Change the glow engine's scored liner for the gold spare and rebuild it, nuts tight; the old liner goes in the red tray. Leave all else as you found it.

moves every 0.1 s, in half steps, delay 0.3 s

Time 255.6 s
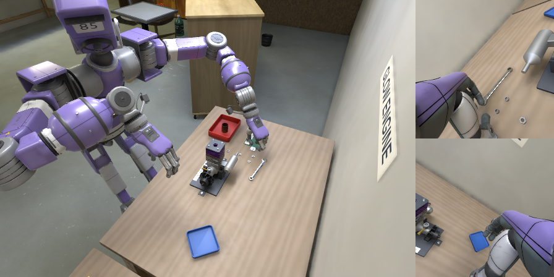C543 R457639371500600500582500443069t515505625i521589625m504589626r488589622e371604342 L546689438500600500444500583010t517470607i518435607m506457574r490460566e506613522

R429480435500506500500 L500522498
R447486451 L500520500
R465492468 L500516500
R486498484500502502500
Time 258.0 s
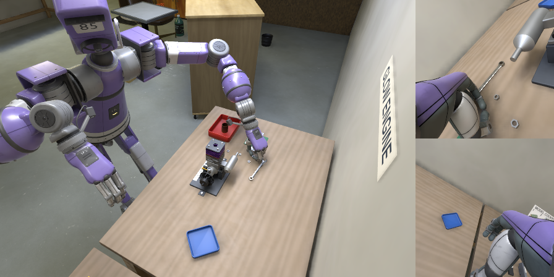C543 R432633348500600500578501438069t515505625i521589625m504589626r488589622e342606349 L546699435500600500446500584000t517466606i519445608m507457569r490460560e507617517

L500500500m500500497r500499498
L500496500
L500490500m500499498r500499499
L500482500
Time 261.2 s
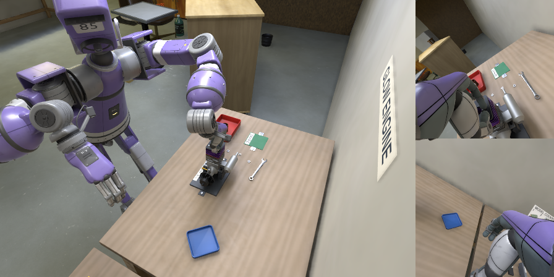C543 R432633348500600500578500438069t515505625i521589625m504589626r488589622e341605349 L506656408500600500460500408000t517466606i519445608m507455566r490458559e495589455

L500504500
L500506500
L500504500
L500504500
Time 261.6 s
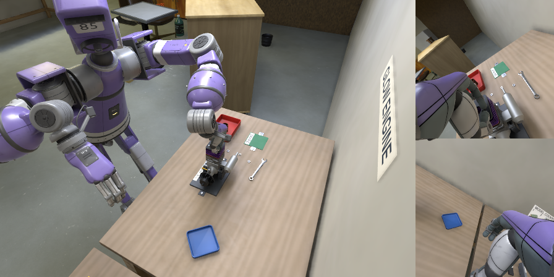C543 R432633348500600500578501438069t515505625i521589625m504589626r488589622e341605349 L506657408500600500460499408000t517466606i519445608m507456566r490458559e495589455

L500500500
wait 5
L502500502502524498500t501496498i501505498r500500499
L502502502502546498500m500499499
L502502502500556500500m500499498r500499498
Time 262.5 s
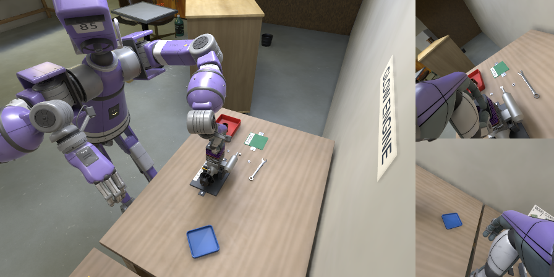C543 R432633348500600500578501438069t515505625i521589625m504589626r488589622e341605349 L506657408500600500460499408000t517466606i519445608m507456567r490458560e495589455

L502502502500556500500t500494497i500505497m500499498r500499498
L500502500500558500500t500493497i500506496m500500498r500499498e508478529
L500502500500558500500t500492496i501507496m500500498
L500502500500558500500t500491496i502508495
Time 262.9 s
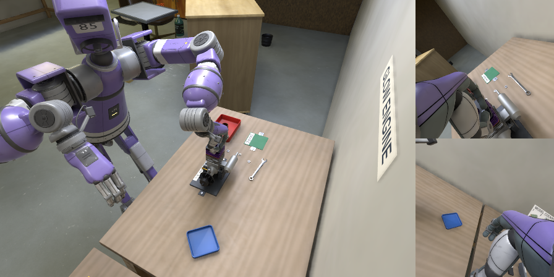C543 R432633348500600500578500438069t515505625i521589625m504589626r488589622e341605349 L506657408500600500433500425001t518466607i520446608m507455565r490458558e497586460

L502502500500558500500t500490495i502509494r500500499
L504502499500556500500
L504502499500558500500e512488541
L502502500500558500500
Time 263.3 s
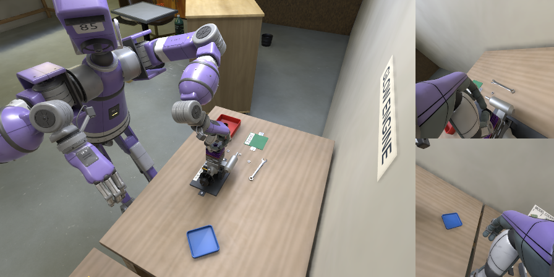C543 R432633348500600500578501438069t515505625i521589625m504589626r488589622e341605349 L506657408501600500409501459000t518466607i520446608m507455563r490457556e499583466

L502502500500560500500
L502502500500570500500
L502502500500584500500e518504576
L502502500500590500500
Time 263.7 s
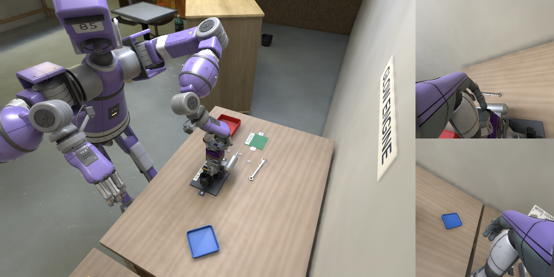C543 R432633348500600500578500438069t515505625i521589625m504589626r488589622e341605349 L506658407501600499400501500000t517466607i520446608m507455563r490457556e502582476

L500502500500590500500
L500502500500592502500e508510576
L500502500500592502500
L500502500500584500500
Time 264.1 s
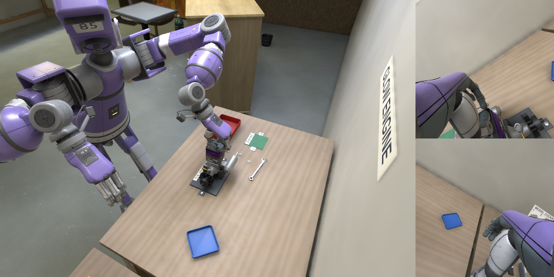C543 R432633348500600500578500438069t515505625i521589625m504589626r488589622e341605349 L506658407500600500417501556000t517466607i520446608m507455563r490457556e506584492

L500502502500576500500
L502500500498558500500
L502496500498528500500
L502494500
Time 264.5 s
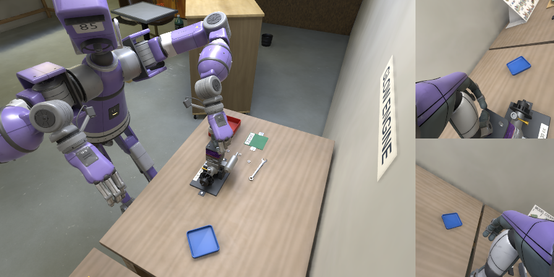C543 R432633348500600500578500438069t515505625i521589625m504589626r488589622e341605349 L505658407500600501474499596000t517465606i520445608m507455563r490457556e506585501

hold
hold
L505498503t501494497i500505497e498494500
L507500505500498500500t500499500i500501500e499496504
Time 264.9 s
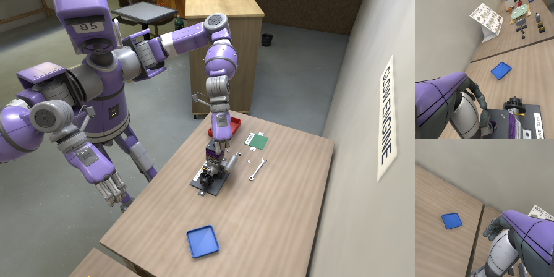C543 R432633348500600500578501438069t515505625i521589625m504589626r488589622e341605349 L505657407500600500486500599000t518465607i520445608m507455563r490457556e507587502

L507500505500488500500t500501500i500499500e501504506
L505500505500474500500t499502500i500498500e503512508
L499500506502450502500t500504500i500498499e508528501
L497500505502428500500t500504500i500498499
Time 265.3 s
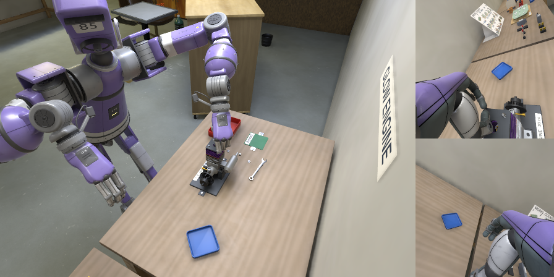C543 R432633348500600500578501438069t515505625i521589625m504589626r488589622e341605349 L506657407500600500483500598000t518465607i520444609m507455563r490457556e506586503

L498498502500408500500t500502500i500498499
L498500500500398500500
L498502500500388498500t500499500i500497500m500501503r500501502e494488408
L498502500500386498500i499498500m500501506r500502506
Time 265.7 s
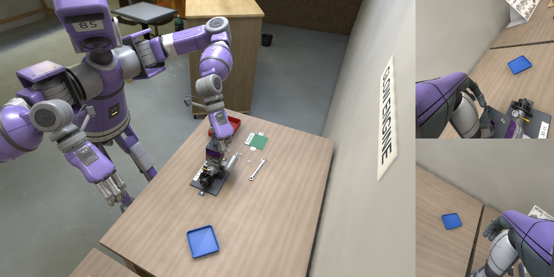C543 R432633348500600500578500438069t515505625i521589625m504589626r488589622e341604349 L506657408499600500439499580006t518469607i520441608m507455563r490457556e508589499

L496502501502388498500t500499500m500500506r500502508e480490394
L496502501502384500500i499500500m500500506r500502506
L496504499502386500500m499500505r500501504e472510401
L494508499502384500500m499500504e465502406
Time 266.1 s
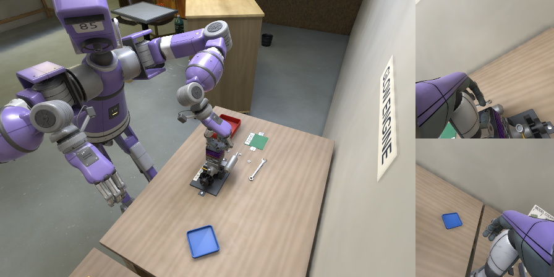C543 R432633348500600500578501438069t515505625i521589625m504589626r488589622e341605349 L506657408500600499401500511006t518468607i519439608m507456568r490459561e505588480

L496506499502408500500r500500502e466490428
L498502498502452500500
hold
hold
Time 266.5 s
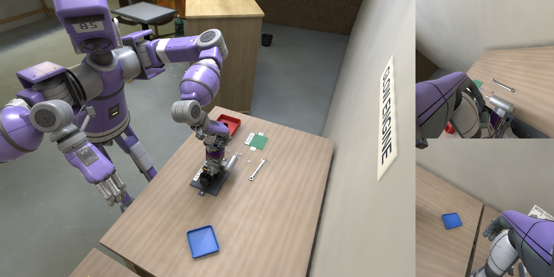C543 R432633348500600500578500438069t515505625i521589625m504589626r488589622e341604349 L505658408501600500422500438006t518468607i518439608m506456573r490460565e499588462

hold
L500500500t500495500i500505500m500500501
L502500502500502500500
L502500502500504500500i500505500
L500500502500506500500t500502499i501506499
